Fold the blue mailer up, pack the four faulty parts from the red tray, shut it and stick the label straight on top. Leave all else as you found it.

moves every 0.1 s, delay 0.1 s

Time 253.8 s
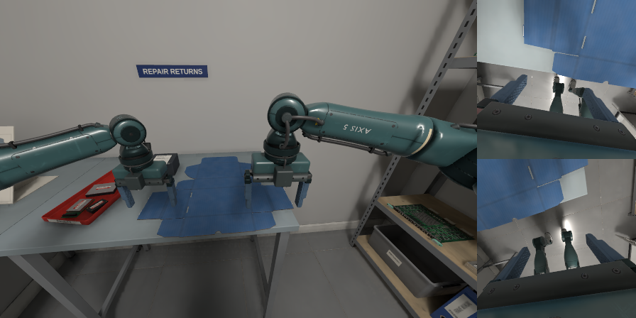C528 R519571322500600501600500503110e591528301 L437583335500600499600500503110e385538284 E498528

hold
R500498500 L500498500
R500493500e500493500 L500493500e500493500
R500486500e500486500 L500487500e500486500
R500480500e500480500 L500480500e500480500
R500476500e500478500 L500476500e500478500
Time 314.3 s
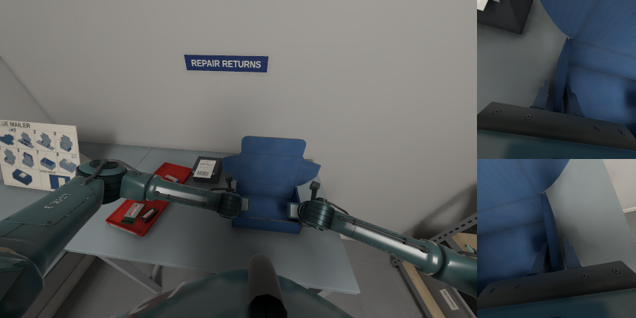C540 R554638337507581559599500489026e612583262 L495639347506580559599500490026e421568311 E507540

R497470478500500500500 L497474481
R498461474500498500514e514483494 L495465476500501500540e488484501
R509457481500486500500 L486464478498507502540e477476499
R522458492501474501500 L475468486497514504540e465469494
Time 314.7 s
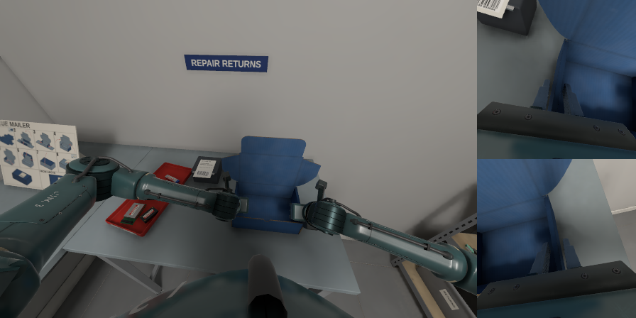C540 R554625328505581559600500492034e619575258 L493628339507580559599500488032e415562311 E507540

R527466502502469501500 L469480497496518505540e458472487
R526475507502470502500 L469491505496519506540e461476484
R526480511501471502500 L468498510495519506500
R525481513502472501500 L468499511495519506500
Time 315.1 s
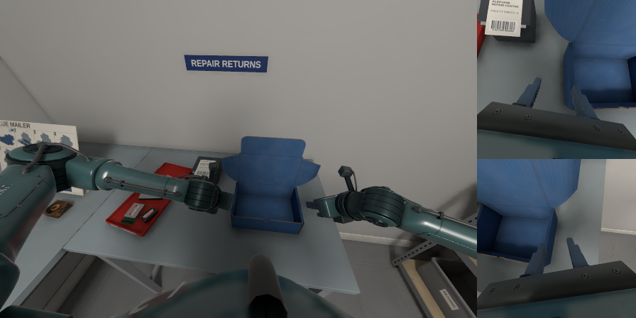C540 R563614328482580557596501529040e629561247 L482621338514584553594505467064e403554307 E507540

R522481515502472501500 L468501511496517505500
R519482517502472501500 L468502511497516505500
R517482518502471501500 L468503512497515505500
R514481522502469501500 L465505513496516505500
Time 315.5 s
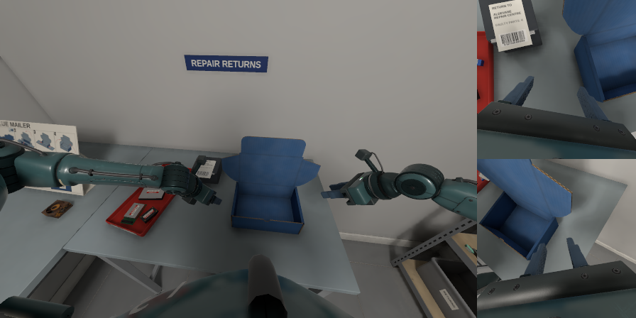C540 R573605335457578545574502568040e631554245 L467621342520589542580509441086e388546297 E507540

R511478529502465501500e486506542 L461507514496518505500
R508477533502463502500e478506556 L457508515496519506500
R506479531502467502500e473503558 L452509516496520507500
R506484527502472501500e470499553 L446510518495522508500
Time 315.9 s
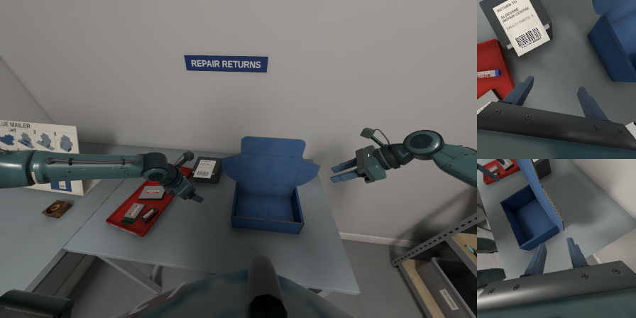C540 R578596347438576520533502595040e623556265 L451624348523593530562510423086e382542290 E507540

R504489517502482500500e478496536 L441511520494525508500
R502496507501492500500 L440512520494526508500
L440512519494526508500
L440510519494526508500
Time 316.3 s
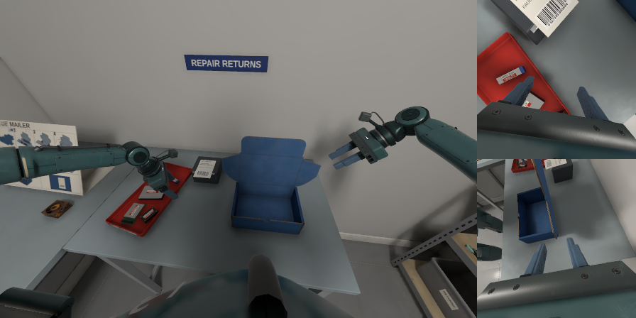C540 R579592353434575507511501599040e617555274 L426628356521597514531507405086e382544289 E507540

L448509517495523507500e511506512
L461507513497517506500e511505513
L477504508499510504500e507504508
L490502503e503502504
